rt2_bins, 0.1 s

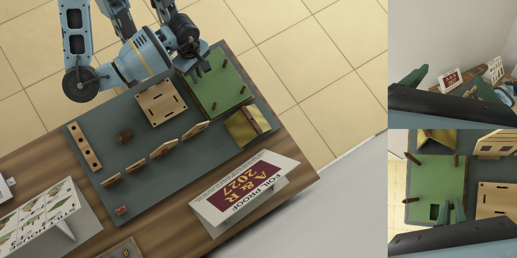R 415 -152 81, 35 2 -94, 6 -100 0, 11. L 461 44 522, 65 -75 -15, -76 -62 -19, 110. Base. Camera 725 -606 1310, -15 25 -96, 70 71 8

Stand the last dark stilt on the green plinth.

0 128 128 126 128 128 128 255 128 128 128 128 128 128 0 128 128 128
